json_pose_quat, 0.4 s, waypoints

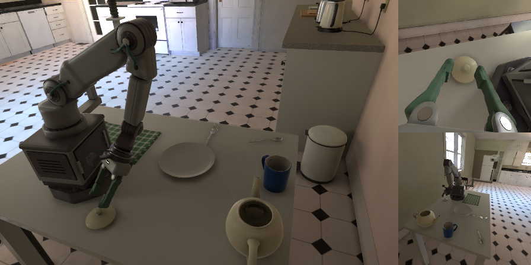R 159 -148 91, -39 -51 -77, -79 62 -1, 45. Camera 540 -561 601, -17 82 -55, 98 18 -5
{"arm": {"position": [0.159, -0.148, 0.091], "rotation": [0.303, 0.410, -0.847, 0.154], "gripper": 0.045}}

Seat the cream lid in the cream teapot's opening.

{"arm": {"position": [0.135, -0.152, 0.045], "rotation": [0.304, 0.409, -0.847, 0.152]}}
